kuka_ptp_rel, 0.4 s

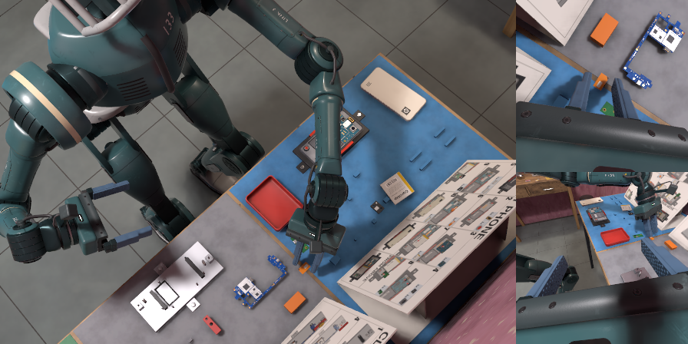R joints -13 32 43 139 -66 89 -49, 287 -232 201, 35 88 -32, 94 -30 18, 110. L joints 68 10 -69 64 -104 65 -25, 585 -52 29, 17 -49 -85, -95 -32 0, 31. Torso joints 330. Base. Camera 791 -321 1400, -29 24 -93, 73 68 -5

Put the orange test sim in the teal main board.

L: PTP_REL {A1 -1.02, A2 -3.70, A3 5.77, A4 -13.59, A5 13.63, A6 4.29, A7 -31.01}
